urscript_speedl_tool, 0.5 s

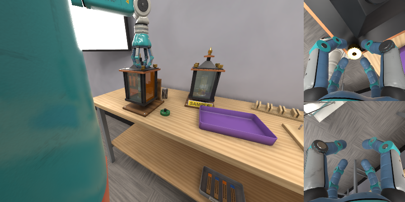R 344 -20 -261, 1 100 -1, 73 -1 -69, 41, tips 0 -27 123, 27 0 123, 0 27 123, -27 0 123. L -46 43 516, -1 100 1, 36 0 93, 37, tips 0 25 123, 26 0 123, 0 -25 123, -25 0 123. Base. Head 57 24. Camera 1074, 0 41 91, 100 0 0

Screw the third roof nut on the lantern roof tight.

speedl(in_tool([0.000, 0.000, 0.000, 0.00, 0.00, 0.00]), a=5) # right
rq_move(172) # right
set_thumb([0.000, 0.000, 0.000]) # right
set_index([0.000, 0.000, 0.000]) # right
set_middle([0.000, 0.000, 0.000]) # right
set_ring([0.000, 0.000, 0.000]) # right
speedl(in_tool([0.002, 0.001, 0.007, 0.02, 0.00, -1.87]), a=5) # left
rq_move(218) # left
set_thumb([0.000, -0.012, 0.000]) # left
set_index([-0.008, 0.000, 0.000]) # left
set_middle([0.000, 0.010, 0.000]) # left
set_ring([0.006, 0.000, 0.000]) # left
set_base([0.000, 0.000, 0.000])
set_head([0.00, 0.00])
